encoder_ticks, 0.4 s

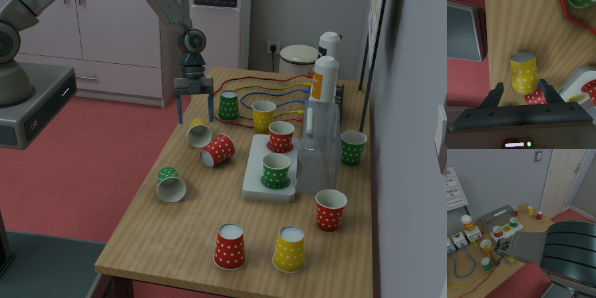R joints -49 54 -28 99 0 35 105, 551 172 76, 12 -37 -92, 96 28 2, 78. Torso joints 549. Base. Camera 857 -1207 856, -13 84 -53, 99 17 2
1494,2665,1733,3175,2044,2447,3243,78,549,0,0,2048

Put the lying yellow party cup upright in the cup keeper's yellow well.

1704,2561,1891,3231,2133,2403,3068,78,549,0,0,2048
